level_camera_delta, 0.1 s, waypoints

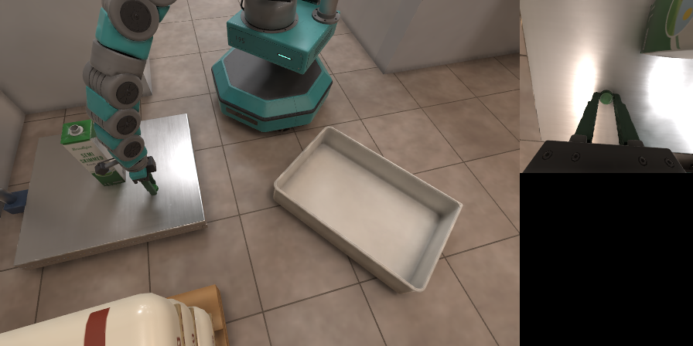R -308 733 384, 0 100 0, -28 0 96, 26. Camera 829, 3 86 52, 100 -3 0

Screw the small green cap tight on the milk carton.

R489454504499500501474
